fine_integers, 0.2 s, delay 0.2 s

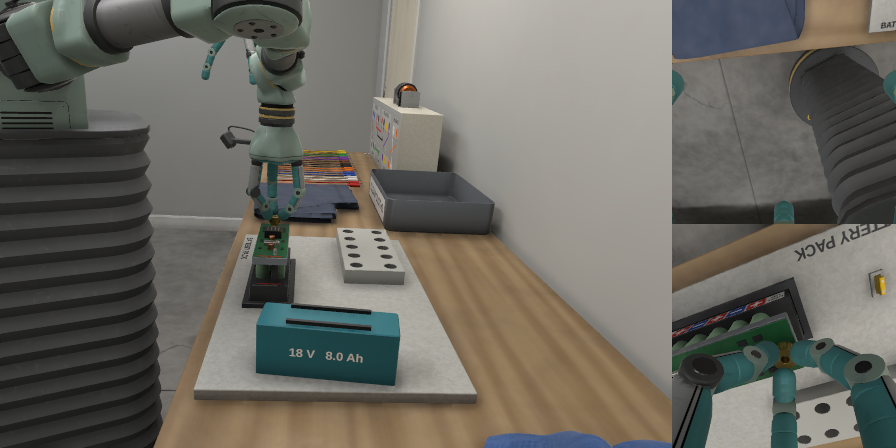R 381 -265 122, 0 0 -100, 96 27 0, 12, tips 0 -12 147, 12 7 147, -13 8 147. L 440 103 331, 0 0 -100, 0 -100 0, 142, tips 0 82 147, 71 -41 147, -71 -41 147. Base. Camera 60 -1074 379, 46 83 -30, 88 -47 6
38094,-26523,12190,-19001,-24983,12,1170,0,-1241,14706,1198,715,14713,-1299,785,14703,43979,10335,33067,-31416,-11,25,14210,0,8201,14657,7109,-4104,14653,-7110,-4104,14653,0,0,0

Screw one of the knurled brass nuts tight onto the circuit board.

38155,-26493,11996,-20554,-23727,-9,0,0,-556,14399,252,119,14235,-317,131,14254,44021,10312,33049,-31421,-12,42,14210,0,8202,14656,7110,-4105,14652,-7110,-4104,14653,6,7,2
